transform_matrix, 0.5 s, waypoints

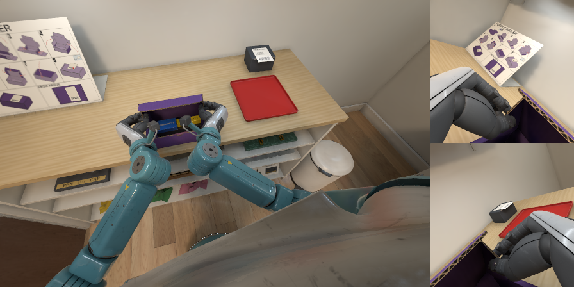R 539 -149 124, 93 14 -33, 16 -99 3, 0, tips 16 38 124, 21 53 126, 4 51 125. L 573 48 124, 83 -45 -33, -49 -87 -2, 0, tips 16 -38 124, 21 -52 126, 4 -51 124. Base. Camera 155 -27 528, 49 -21 -84, -39 -92 0
right matrix: 0.324 0.159 0.933 0.539 0.079 -0.987 0.141 -0.149 0.943 0.028 -0.333 0.124; gripper: 0.000; thumb: 0.016 0.038 0.124; index: 0.021 0.053 0.126; middle: 0.004 0.051 0.125
left matrix: 0.281 -0.488 0.826 0.573 -0.183 -0.872 -0.453 0.048 0.942 -0.024 -0.334 0.124; gripper: 0.000; thumb: 0.016 -0.038 0.124; index: 0.021 -0.052 0.126; middle: 0.004 -0.051 0.124
base: 0.000 0.000 0.000

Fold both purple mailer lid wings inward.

right matrix: 0.338 0.174 0.925 0.523 0.064 -0.985 0.162 -0.149 0.939 0.004 -0.344 0.092; thumb: 0.017 0.055 0.117; index: 0.020 0.040 0.120; middle: 0.004 0.045 0.123
left matrix: 0.291 -0.499 0.816 0.560 -0.182 -0.866 -0.465 0.053 0.939 -0.014 -0.343 0.092; thumb: 0.017 -0.055 0.117; index: 0.020 -0.038 0.121; middle: 0.004 -0.049 0.123
